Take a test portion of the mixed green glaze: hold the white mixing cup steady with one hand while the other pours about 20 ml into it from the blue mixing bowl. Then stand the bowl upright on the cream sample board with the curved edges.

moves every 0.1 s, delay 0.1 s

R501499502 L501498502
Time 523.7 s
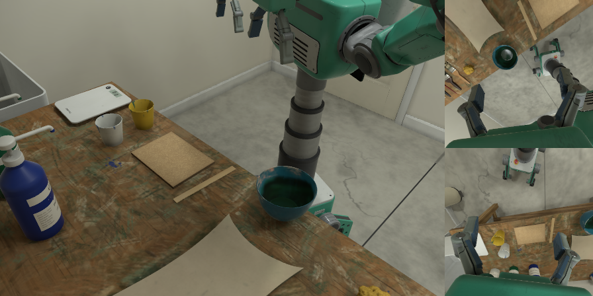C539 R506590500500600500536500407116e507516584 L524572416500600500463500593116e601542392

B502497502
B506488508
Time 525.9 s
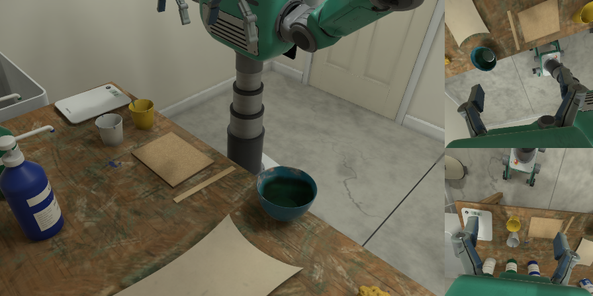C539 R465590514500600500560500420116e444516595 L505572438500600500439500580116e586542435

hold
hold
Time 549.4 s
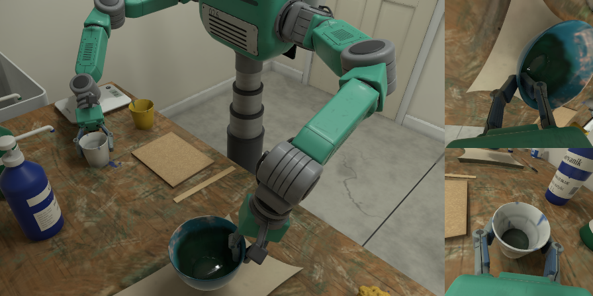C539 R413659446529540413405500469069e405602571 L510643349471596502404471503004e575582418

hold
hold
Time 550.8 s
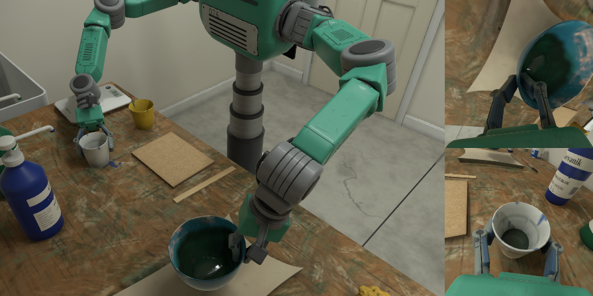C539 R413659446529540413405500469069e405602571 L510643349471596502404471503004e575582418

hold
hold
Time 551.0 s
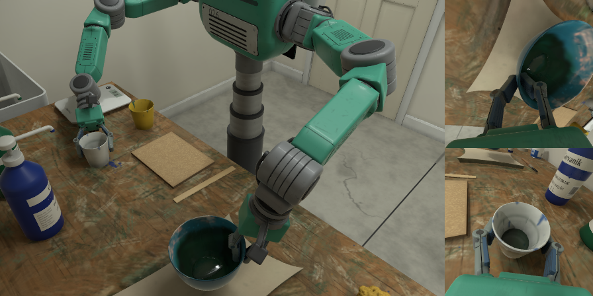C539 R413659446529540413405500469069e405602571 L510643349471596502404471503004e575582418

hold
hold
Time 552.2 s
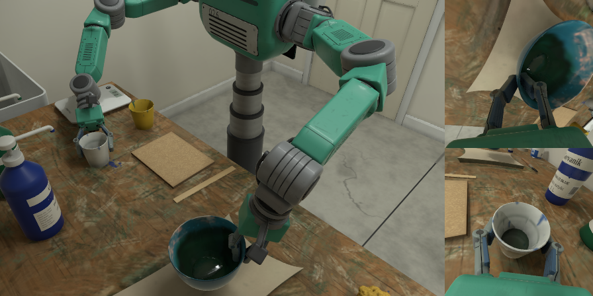C539 R413659446529540413405500469069e405602571 L510643349471596502404471503004e575582418

hold
hold
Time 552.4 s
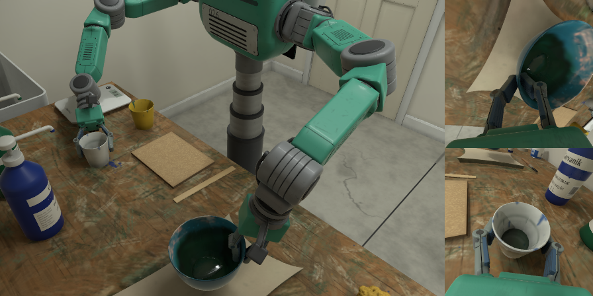C539 R413659446529540413405500469069e405602571 L510643349471596502404471503004e575582418

hold
hold
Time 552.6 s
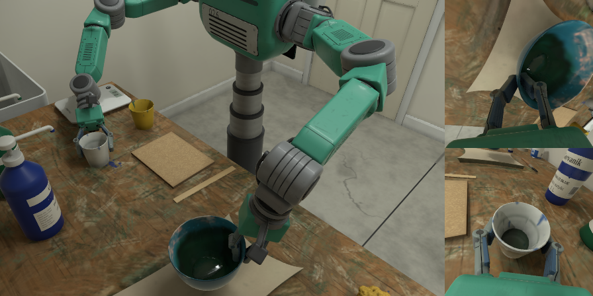C539 R413659446529540413405500469069e405602571 L510643349471596502404471503004e575582418

hold
hold
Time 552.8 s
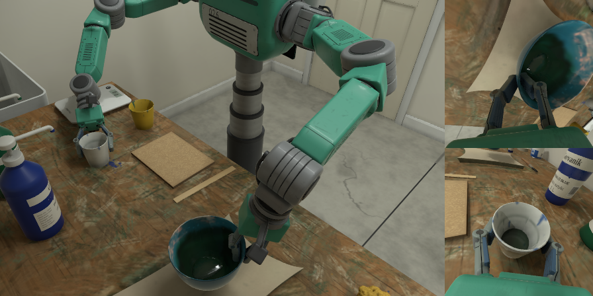C539 R413659446529540413405500469069e405602571 L510643349471596502404471503004e575582418

hold
hold
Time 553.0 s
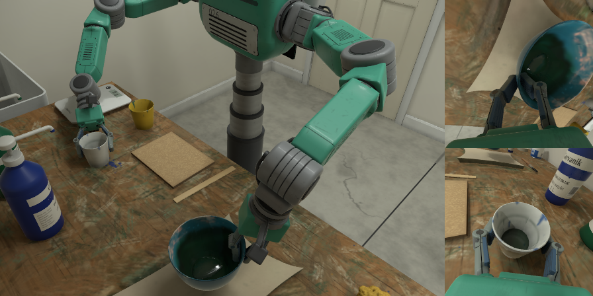C539 R413659446529540413405500469069e405602571 L510643349471596502404471503004e575582418

hold
hold
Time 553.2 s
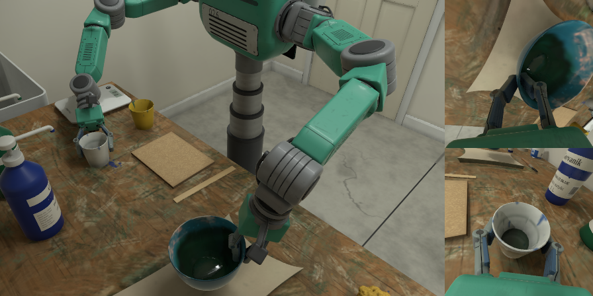C539 R413659446529540413405500469069e405602571 L510643349471596502404471503004e575582418

hold
hold
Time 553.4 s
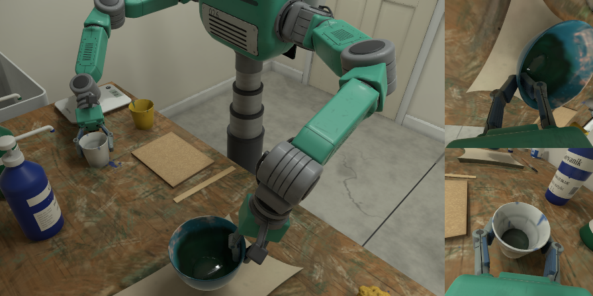C539 R413659446529540413405500469069e405602571 L510643349471596502404471503004e575582418

hold
hold
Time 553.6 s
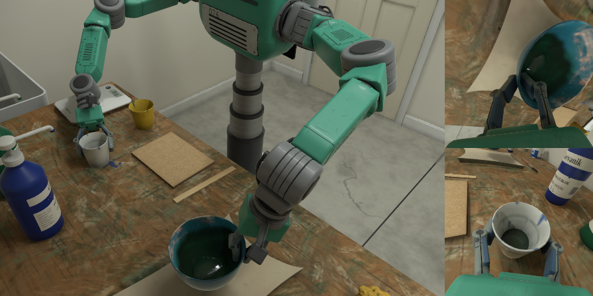C539 R413659446529540413405500469069e405602571 L510643349471596502404471503004e575582418

hold
hold
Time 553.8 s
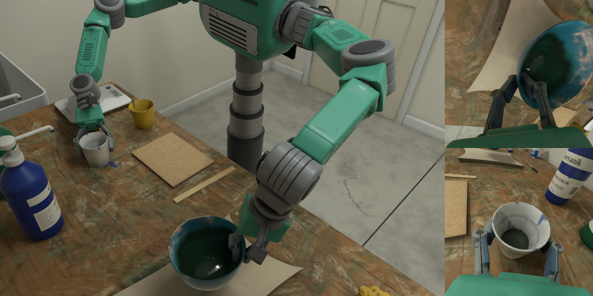C539 R413659446529540413405500469069e405602571 L510643349471596502404471503004e575582418

hold
hold
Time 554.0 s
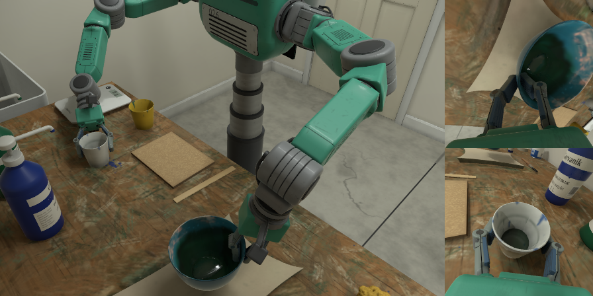C539 R413659446529540413405500469069e405602571 L510643349471596502404471503004e575582418

hold
hold
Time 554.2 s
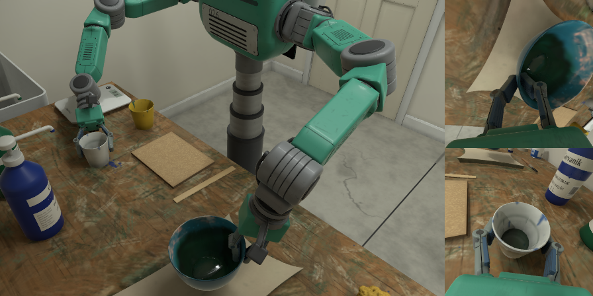C539 R413659446529540413405500469069e405602571 L510643349471596502404471503004e575582418

hold
hold
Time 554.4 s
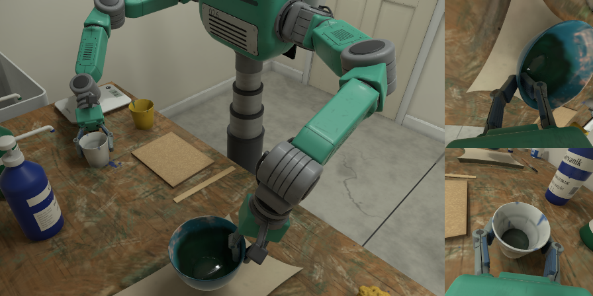C539 R413659446529540413405500469069e405602571 L510643349471596502404471503004e575582418

hold
hold
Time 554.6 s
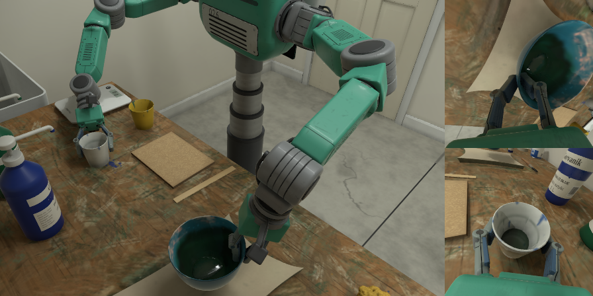C539 R413659446529540413405500469069e405602571 L510643349471596502404471503004e575582418

hold
hold
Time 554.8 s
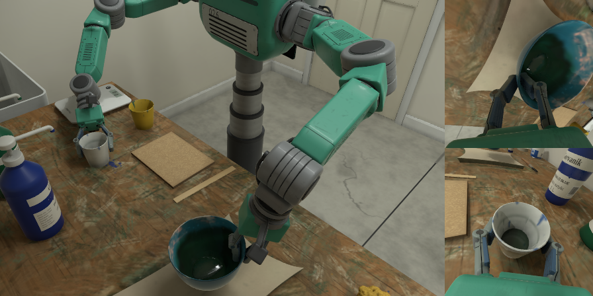C539 R413659446529540413405500469069e405602571 L510643349471596502404471503004e575582418

hold
hold
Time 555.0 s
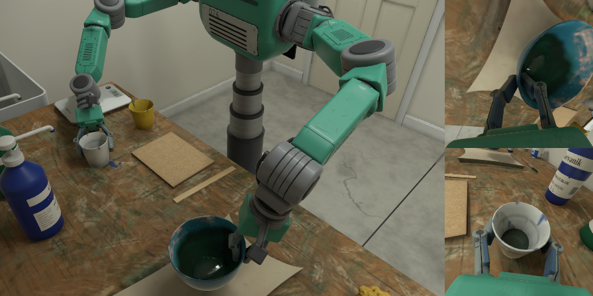C539 R413659446529540413405500469069e405602571 L510643349471596502404471503004e575582418

hold
hold
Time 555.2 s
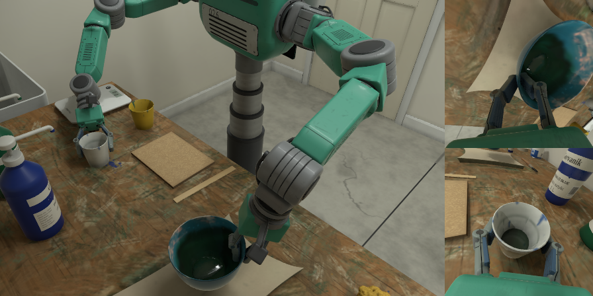C539 R413659446529540413405500469069e405602571 L510643349471596502404471503004e575582418

hold
hold
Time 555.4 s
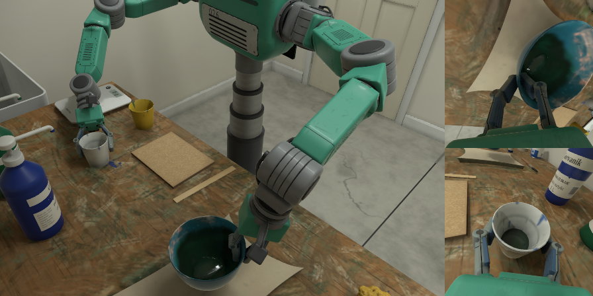C539 R413659446529540413405500469069e405602571 L510643349471596502404471503004e575582418

hold
R500498502500500500521 L501503502500500501500
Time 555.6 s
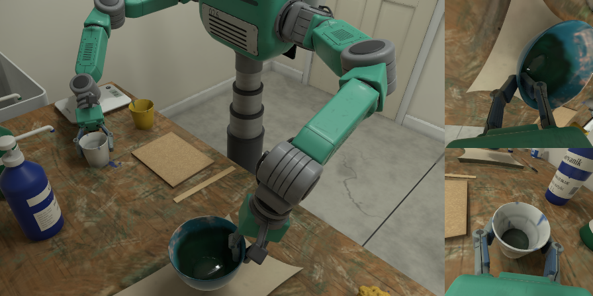C539 R413659446529540413405500469069e405602571 L510643349471596502404471503004e575582418

L501508502
L501511502499500501500
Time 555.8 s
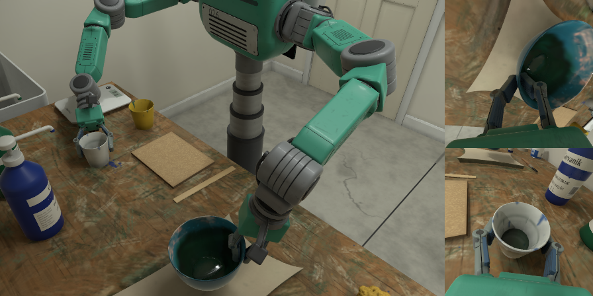C539 R413659446529540413405500469069e405601571 L510644349471596502404471503004e575583418

L500509503
L501507503
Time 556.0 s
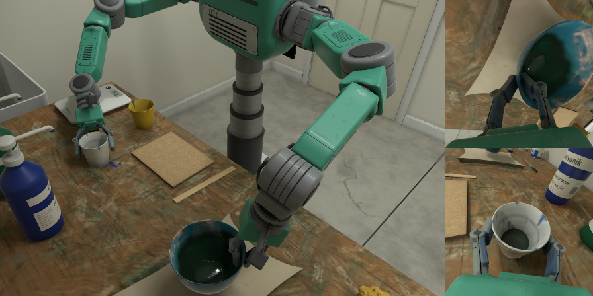C539 R413659446529540413405500469087e405601571 L510646349470595502405470503004e576583417

L501506502500500501500
L500504502
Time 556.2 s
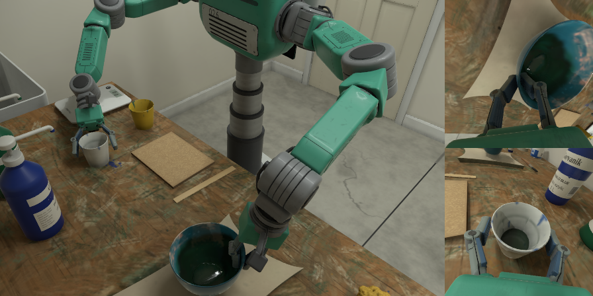C539 R413659446529540413405500469090e405601571 L510649349470595502405470504004e576584417

L500502502
hold
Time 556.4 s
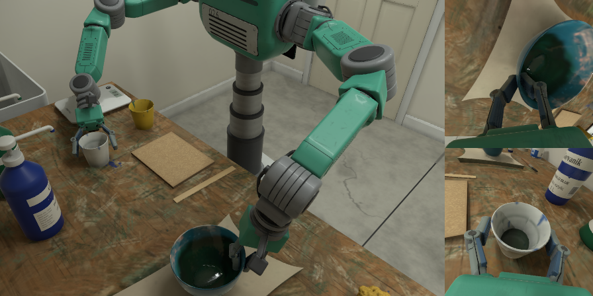C539 R413659446529540413405500469090e405601571 L510650349469595502405469504004e576585417

hold
hold
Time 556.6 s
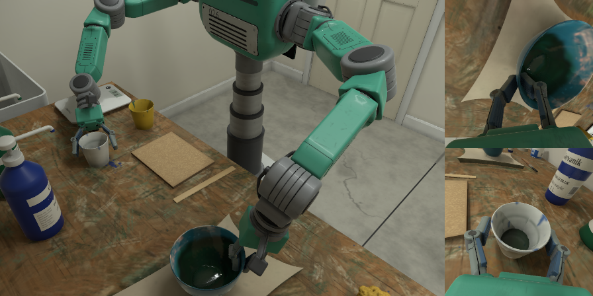C539 R413659446529540413405500469090e405601571 L510650349469595502405469504004e576585417

hold
hold
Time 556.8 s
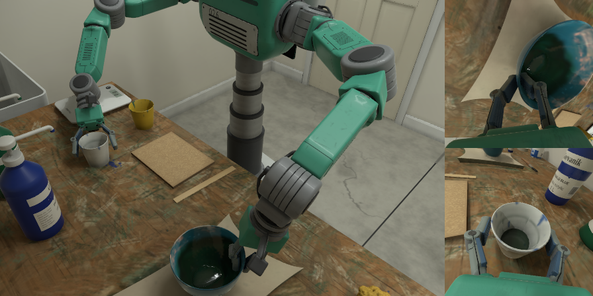C539 R413659446529540413405500469090e405601571 L510650349469595502405469504004e576585417

L501499502500500500536
hold
